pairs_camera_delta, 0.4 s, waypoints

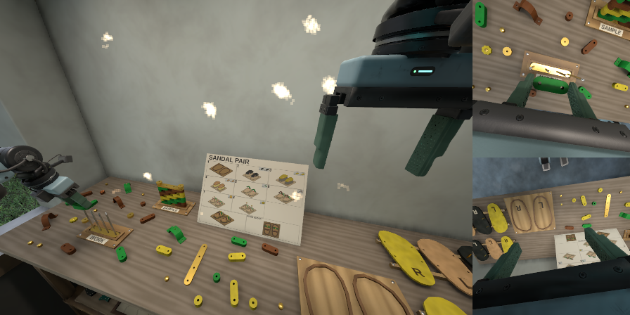R 178 6 214, 0 90 43, -99 -7 15, 110. L -544 158 547, 14 73 67, 97 5 -25, 58. Base. Camera 548, 0 -90 -43

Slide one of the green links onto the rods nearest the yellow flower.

R: position x=+0 y=+0 z=+0 | L: position x=-23 y=+5 z=+8 rotation rx=+0.1 ry=-0.2 rz=+0.3 grip=-10 | base forward=+0 left=+0 turn_left=+0.0
